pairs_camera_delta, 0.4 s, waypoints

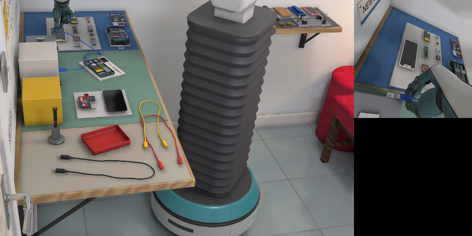R -512 -380 2106, -22 90 36, 3 -37 93, 7, tips 14 35 124, 24 55 127, 7 58 125, -10 43 56, -22 42 51. Base. Camera 1020, 8 -83 -56

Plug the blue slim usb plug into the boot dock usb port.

position x=-26 y=+10 z=-3 rotation rx=-3.2 ry=+4.6 rz=-3.2 grip=-7 thumb thumb_x=+3 thumb_y=+13 thumb_z=-4 index index_x=-2 index_y=-9 index_z=-3 middle middle_x=+0 middle_y=-5 middle_z=-2 ring ring_x=+0 ring_y=+0 ring_z=+0 little little_x=+1 little_y=+0 little_z=+0 | base forward=+0 left=+0 turn_left=+0.0
